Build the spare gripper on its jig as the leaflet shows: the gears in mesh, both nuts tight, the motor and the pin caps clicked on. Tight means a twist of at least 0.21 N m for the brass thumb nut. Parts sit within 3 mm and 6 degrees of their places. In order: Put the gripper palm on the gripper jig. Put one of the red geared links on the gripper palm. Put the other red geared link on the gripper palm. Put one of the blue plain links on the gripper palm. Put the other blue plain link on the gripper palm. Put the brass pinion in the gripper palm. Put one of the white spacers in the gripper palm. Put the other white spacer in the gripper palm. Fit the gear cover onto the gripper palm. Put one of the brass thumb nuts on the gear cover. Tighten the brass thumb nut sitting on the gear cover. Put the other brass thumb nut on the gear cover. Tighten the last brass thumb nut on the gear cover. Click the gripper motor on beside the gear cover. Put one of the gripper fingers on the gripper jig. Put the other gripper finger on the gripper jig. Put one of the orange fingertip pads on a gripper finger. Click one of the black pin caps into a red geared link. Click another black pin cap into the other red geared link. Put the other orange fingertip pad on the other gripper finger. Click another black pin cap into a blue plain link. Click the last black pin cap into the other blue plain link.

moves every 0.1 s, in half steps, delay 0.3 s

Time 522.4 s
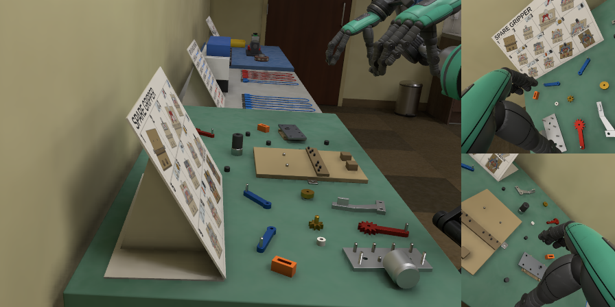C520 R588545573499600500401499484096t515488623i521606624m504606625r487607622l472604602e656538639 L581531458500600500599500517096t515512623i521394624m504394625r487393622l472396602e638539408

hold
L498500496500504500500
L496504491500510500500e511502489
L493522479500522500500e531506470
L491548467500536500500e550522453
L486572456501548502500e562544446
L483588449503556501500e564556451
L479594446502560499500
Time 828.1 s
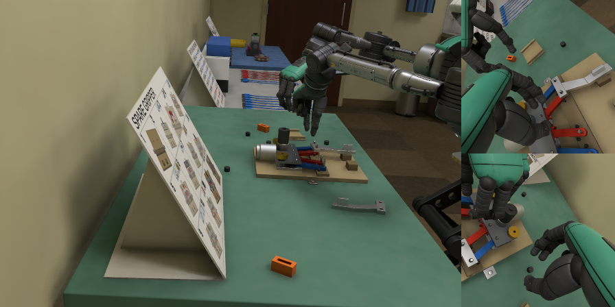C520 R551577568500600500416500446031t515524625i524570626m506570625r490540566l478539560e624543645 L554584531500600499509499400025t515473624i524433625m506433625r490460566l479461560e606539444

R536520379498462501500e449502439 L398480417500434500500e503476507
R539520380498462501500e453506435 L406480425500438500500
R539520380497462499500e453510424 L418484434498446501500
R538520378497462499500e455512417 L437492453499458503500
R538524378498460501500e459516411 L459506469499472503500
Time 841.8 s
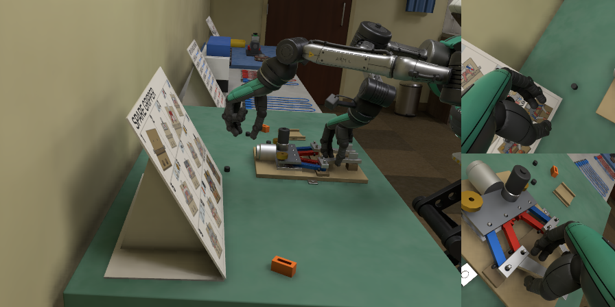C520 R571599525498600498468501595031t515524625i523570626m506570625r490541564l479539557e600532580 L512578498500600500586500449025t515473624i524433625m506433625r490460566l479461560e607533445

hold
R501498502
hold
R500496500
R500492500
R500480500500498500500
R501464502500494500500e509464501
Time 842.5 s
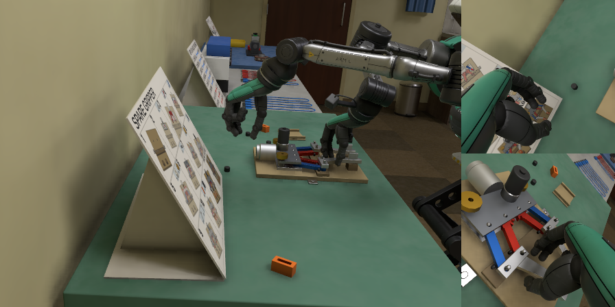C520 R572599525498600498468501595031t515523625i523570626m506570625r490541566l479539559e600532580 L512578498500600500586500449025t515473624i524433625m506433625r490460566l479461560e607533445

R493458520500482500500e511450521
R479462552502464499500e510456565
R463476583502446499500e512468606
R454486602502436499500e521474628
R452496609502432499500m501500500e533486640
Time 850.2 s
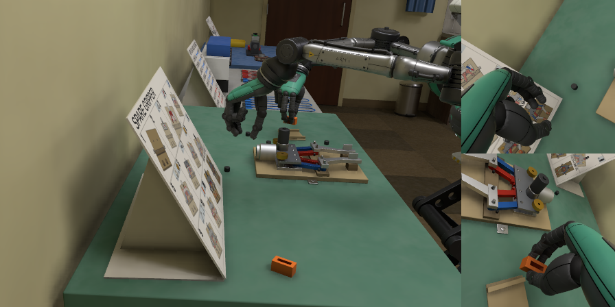C520 R553591584499600499450499414013t515532625i524560626m506561625r490542556l478542551e633540651 L512578498500600500586500449025t515473624i524433625m506433625r490460566l479461560e607533445

R581492399499464498500e468484474
R571494412499468498500
R559496428499474498500
R541502448499482498500
R526508468500488500500
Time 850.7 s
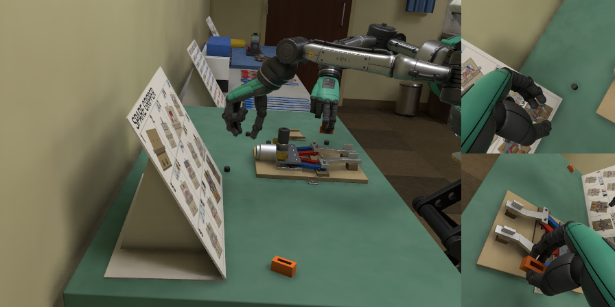C520 R575588557499600500480499402013t515532624i524560626m507561625r490543556l478542551e628536647 L512578498500600500586500449025t515473624i524433625m506433625r490460566l479461560e607533445

R514508486
hold
R501500502497500499500
hold
hold
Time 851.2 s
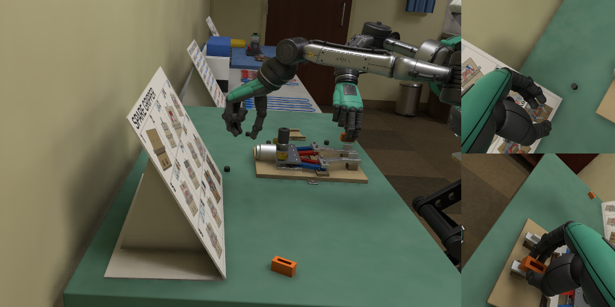C520 R585589544500600500495500400013t516532624i524560626m507561625r490543556l478542551e622535642 L512578498500600500586500449025t515473624i524433625m506433625r490460566l479461560e607533445

R499504498499496498500
R500508496500494494500
R501512497
R500514500
hold
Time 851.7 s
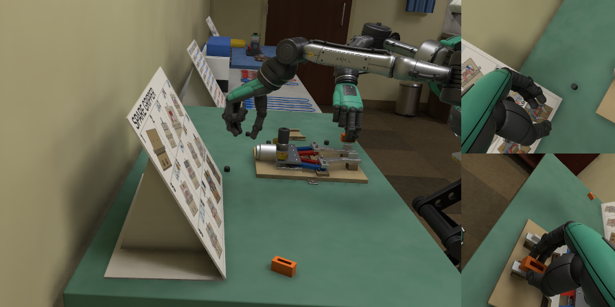C520 R585590544500600499496499400013t516532624i524560626m507561625r490543556l478542551e622536642 L512578498500600500586500449025t515473624i524433625m506433625r490460566l479461560e607533445

hold
hold
R501506497
R501512497500504500500
R501514497500506500500
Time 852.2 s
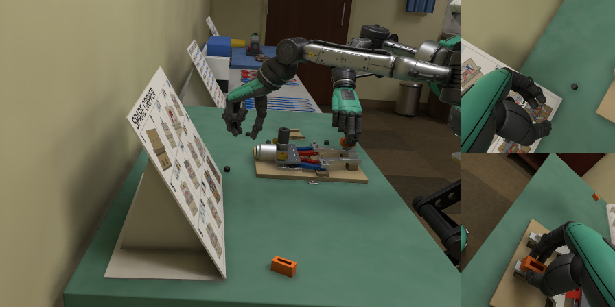C520 R585592544503600499498499400013t516532624i524560626m507561625r490543556l478542551e621537642 L512578498500600500586500449025t515473624i524433625m506433625r490460566l479461560e607533445

R499512498500506500500
R499508498
Re499494498
hold
hold
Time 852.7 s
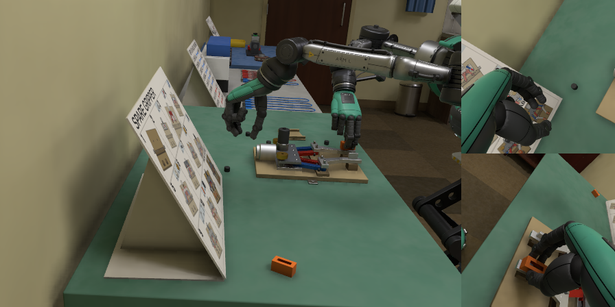C520 R585595544503600499495499400013t516532624i524560626m507561625r490543556l478542551e621538642 L512578498500600500586500449025t515473624i524433625m506433625r490460566l479461560e607533445

Rt501511497i498493498m500496499
Rt500504499i499498499m500499499
Rt500499500i500501500m500501500
Rt500499500i501501500m500501500
Rt500498500i500502500m500502500
Rt500498500i500502500m500503500
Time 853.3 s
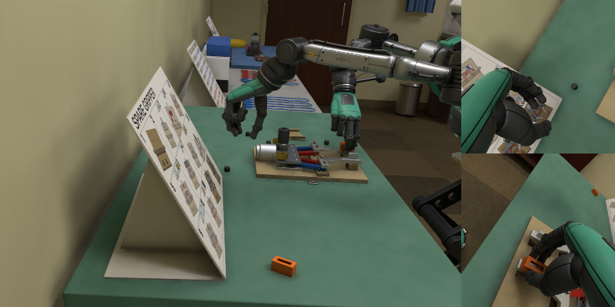C520 R585595543503600499494499400014t515532624i524560626m507561625r490543556l478542551e621537641 L512578498500600500586500449025t515473624i524433625m506433625r490460566l479461560e607533445

Rt500496500i500506500m500505500r500499501l500499501
Rt500497500r500499504
Rl500499504
Rr500499507
Rm499500501l501499506
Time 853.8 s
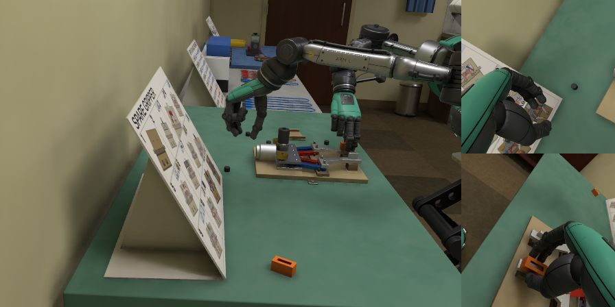C520 R585595543503600499494499400023t515527624i524565626m507566625r490542557l478541551e621537641 L512578498500600500586500449025t515473624i524433625m506433625r490460566l479461560e607533445

Rr500499505l500500503
Rl500500503
R500498500
hold
hold
